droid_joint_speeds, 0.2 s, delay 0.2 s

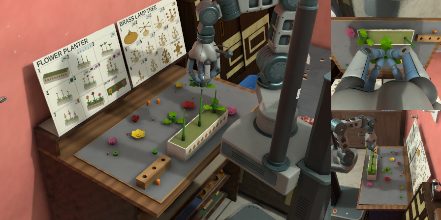R joints 44 -99 -12 120 0 71 -3, 334 100 281, 0 0 -100, 54 84 0, 13, tips 0 -16 158, 16 0 157, 0 16 157, -17 0 156. Torso joints 585. Camera -588 1130 1089, 61 -56 -57, -67 -74 1

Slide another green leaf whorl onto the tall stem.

[0.01, -0.01, 0.06, 0.16, 0.00, -0.22, 0.00, 1.00, 0.000, 0.000, 0.000, 0.000, 0.000, 0.000, 0.000, 0.000, 0.000, 0.000, 0.000, 0.000, 0.000]
